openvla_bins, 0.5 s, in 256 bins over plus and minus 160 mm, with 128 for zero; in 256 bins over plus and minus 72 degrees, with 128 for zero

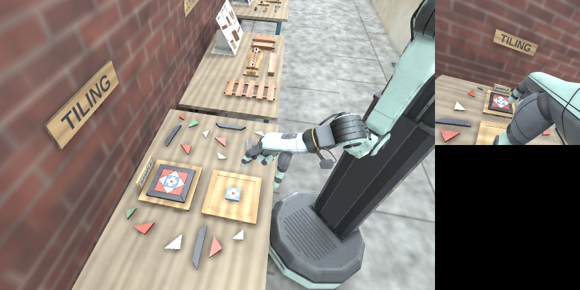R 127 80 746, -34 74 58, -84 -52 16, 62, tips 20 -2 150, 20 107 150, 7 52 89, -13 49 80. Base. Camera 894, 0 -68 -74

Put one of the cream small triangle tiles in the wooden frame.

117 162 131 100 112 148 89 128 138 125 130 115 112 128 128 128 128 128 128 128 128 128
